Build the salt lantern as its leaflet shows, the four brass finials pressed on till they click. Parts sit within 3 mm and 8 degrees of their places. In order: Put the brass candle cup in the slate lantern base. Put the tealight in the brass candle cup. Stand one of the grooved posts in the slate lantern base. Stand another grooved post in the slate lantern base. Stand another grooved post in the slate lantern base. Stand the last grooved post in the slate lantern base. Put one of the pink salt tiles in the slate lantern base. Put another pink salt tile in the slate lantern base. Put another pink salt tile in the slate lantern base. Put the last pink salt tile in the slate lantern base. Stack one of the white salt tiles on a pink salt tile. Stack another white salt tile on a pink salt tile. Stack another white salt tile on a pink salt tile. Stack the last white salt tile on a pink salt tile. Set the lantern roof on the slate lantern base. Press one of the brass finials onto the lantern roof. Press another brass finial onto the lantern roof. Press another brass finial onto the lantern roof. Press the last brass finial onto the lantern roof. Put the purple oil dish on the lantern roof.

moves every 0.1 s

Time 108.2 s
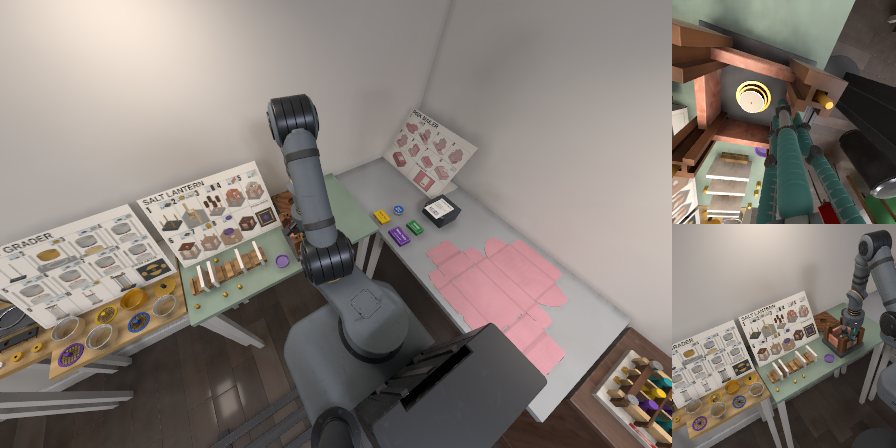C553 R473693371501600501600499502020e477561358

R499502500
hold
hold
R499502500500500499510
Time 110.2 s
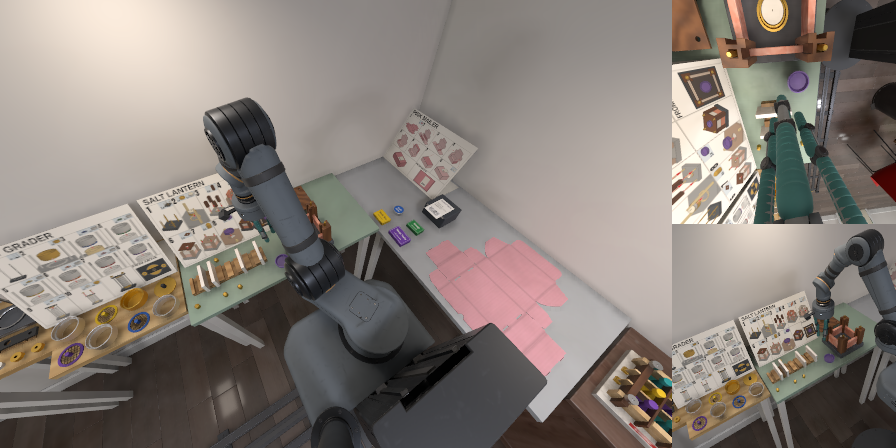C553 R432672362502600500593498463033e461552334

R455533492500511502500
R466533494501508502500
R477530496501506502500
R487524498501504502500
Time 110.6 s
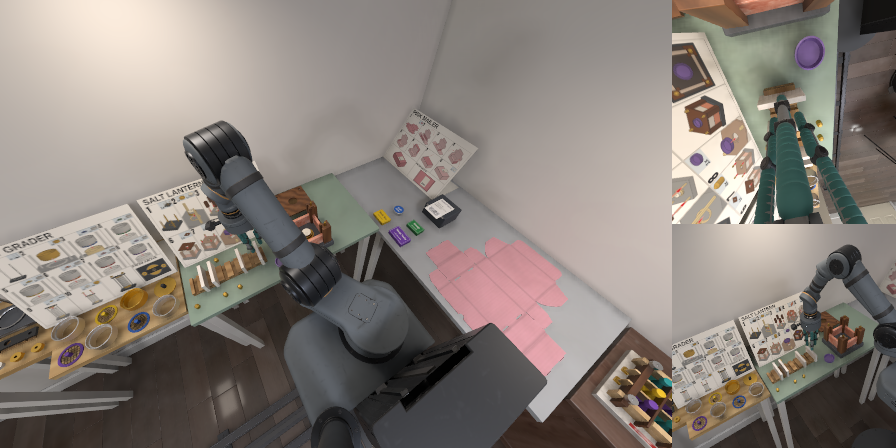C553 R420685360501600500588499453033e447563336

R495517500
R499510501500501501500
hold
hold
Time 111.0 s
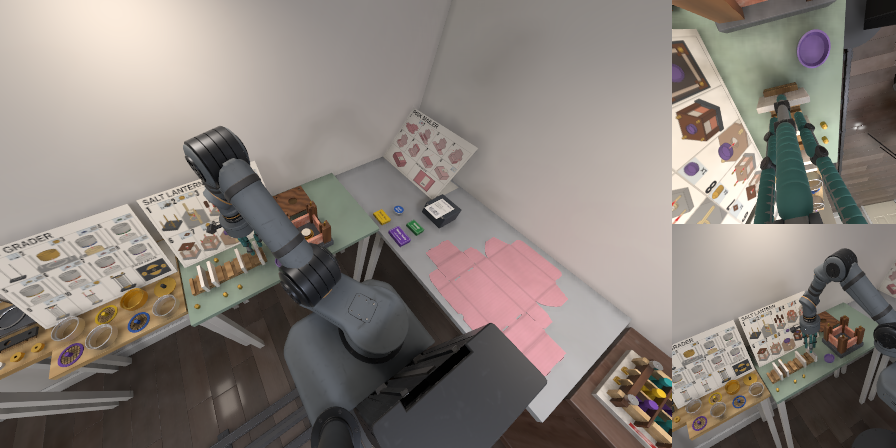C553 R419689360500600500588500452033e444567337

hold
R500500500
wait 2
R500504499
R500508499
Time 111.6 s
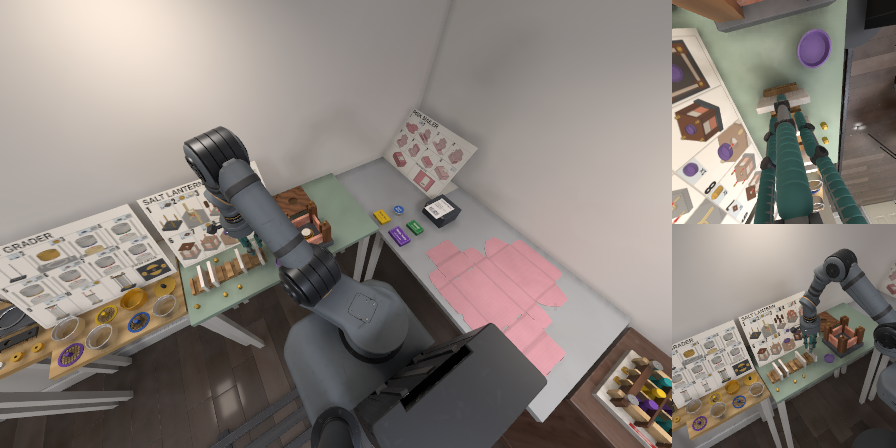C553 R419690359500600500588500452033e444567337

R500513500
R499516501
R500516500
R500513500
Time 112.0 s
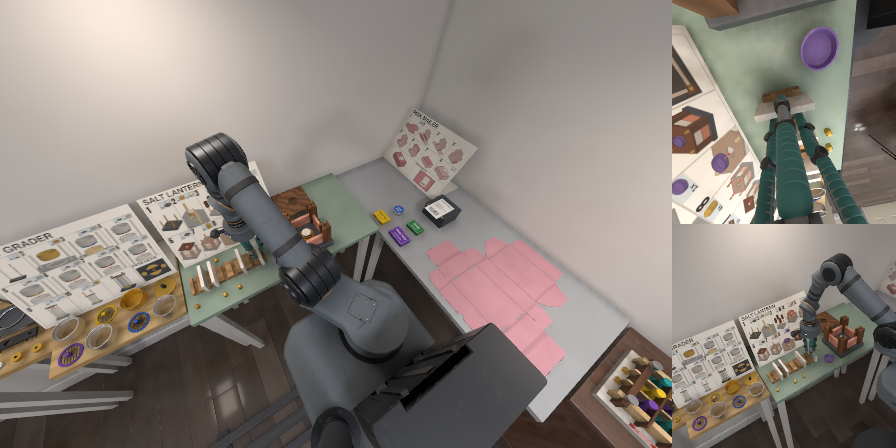C553 R419696359500600500588500452033e441571339

R500509500
R500505500
R500502500
hold
hold
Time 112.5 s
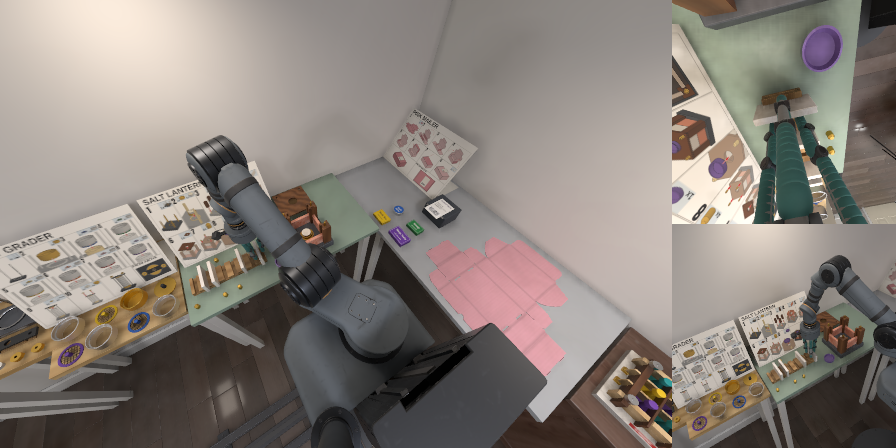C553 R419698359500600500588500452033e440573340

R500500500500500500478
hold
hold
hold
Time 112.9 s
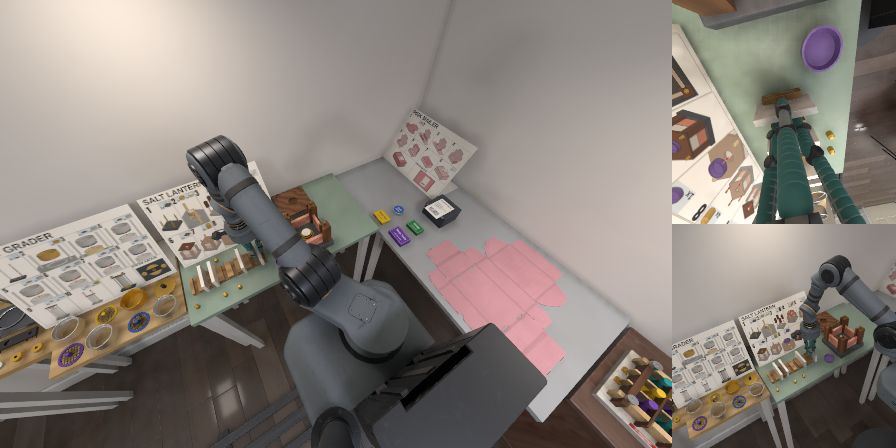C553 R419698359500600500588500452021e440573340

hold
hold
hold
hold
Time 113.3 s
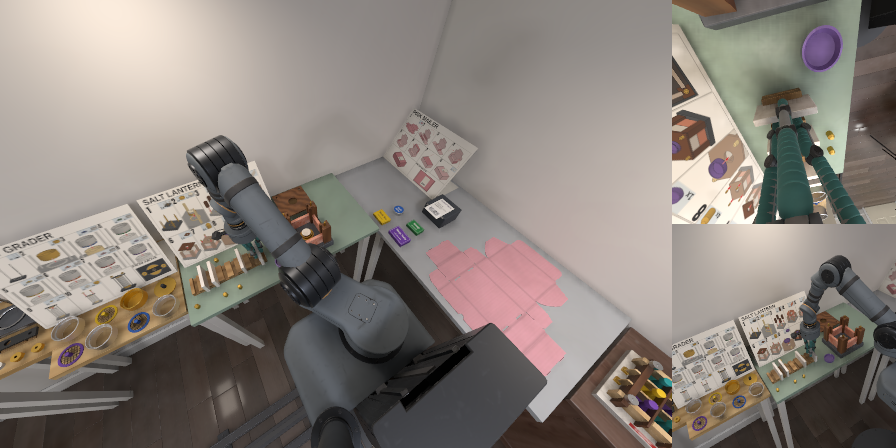C553 R419699359500600500587500452020e440573340

hold
hold
R500494500
R501487500
R504479501
